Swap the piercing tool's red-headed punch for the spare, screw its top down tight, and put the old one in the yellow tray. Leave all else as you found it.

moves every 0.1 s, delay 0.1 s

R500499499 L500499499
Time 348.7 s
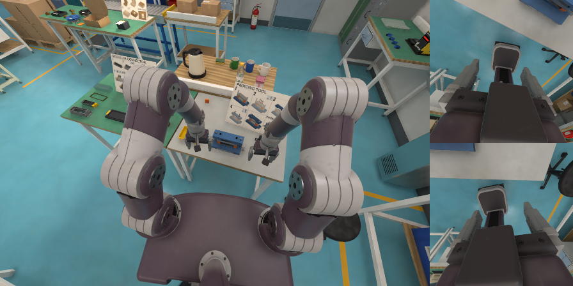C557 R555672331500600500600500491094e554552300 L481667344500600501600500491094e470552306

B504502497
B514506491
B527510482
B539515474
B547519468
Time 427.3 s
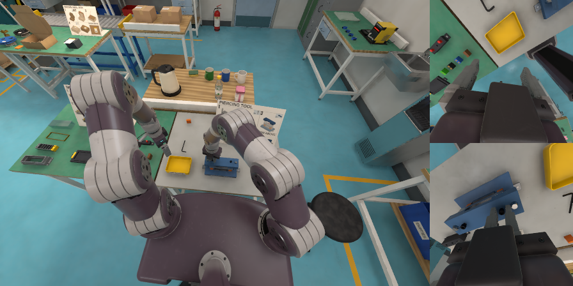C557 R496703344500600500405500532018e515586312 L434669344500600500564499423094e445555306

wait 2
R504493499501504500500 L510503499501504500482
R509488498501510500500 L521508499501509500500
R521490496500525500500 L533512499500514501500
R533496495500539500540 L542516499500518500500
R539499496500545500540 L547518499500520500500
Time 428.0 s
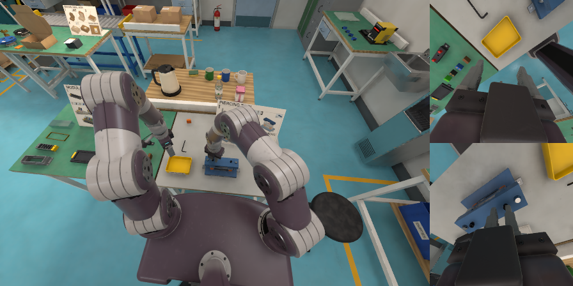C557 R501699343500600500414500550018e519582312 L443673344500600500554500416076e450556308

R540499495500546500540 L547519499501520500500
R539499495500547500525 L547519499501520499500
R537499494500545500500 L547519498500521499500
R530499495500536500500 L547519499500521499500
R522499497500526499500 L546520499501520499500
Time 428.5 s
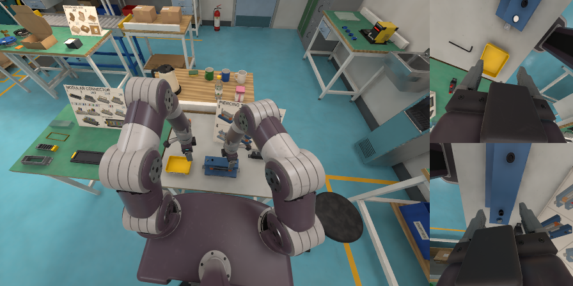C557 R521699341499600500484500599076e531578314 L468684344499600500518500402076e464564314

R512499498500514499500 L542521499501516499500
L535522498500511499500
L526519498500506499500
L518515498
L510509498
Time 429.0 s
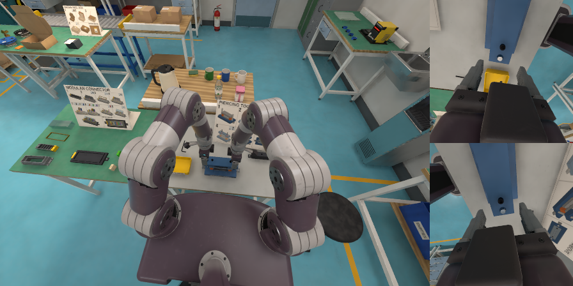C557 R527699341500600500508500600076e534578314 L488696344499600500492500400076e479574318

hold
hold
hold
hold
hold
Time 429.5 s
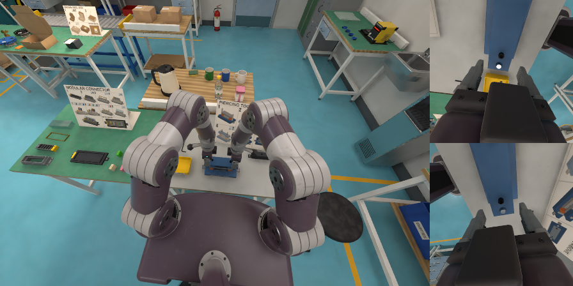C557 R527699341500600500508500600076e534578314 L491698344499600500492500400076e481576319

hold
hold
hold
L499499500
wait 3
R500506500 L502507500
R499514501499501500500 L503515502501501499500
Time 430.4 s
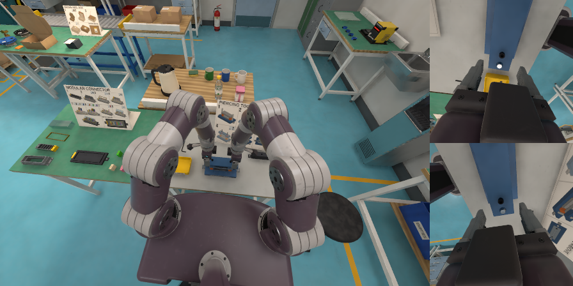C557 R527699341500600500508500600076e534578314 L491698344500600500492500400076e481576319

R499519501 L503520502
R500520500 L502521501
R500518498 L501519499
R500515498 L500516499
R500508498 L500509499
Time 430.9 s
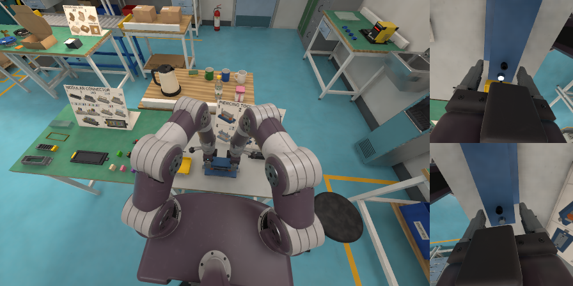C557 R527709341500600499509501600076e533587318 L492709345500600500491500400076e483586323

hold
hold
hold
R500499500501500500460 L500499499500500500460
R500499500500500500460 L500499499500500500460
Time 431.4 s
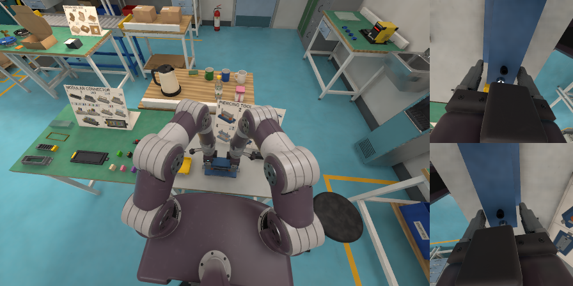C557 R527711341500600500509500600076e533589319 L492711345500600501491501400075e483588324

R500499499500500500460 L500499499500500500460
R500501499500500500460 L500499500501500500490
R500500499500500500490 L500499500501500500490
R500500499500500500490 L500499500500500500490
R500500499500500500490
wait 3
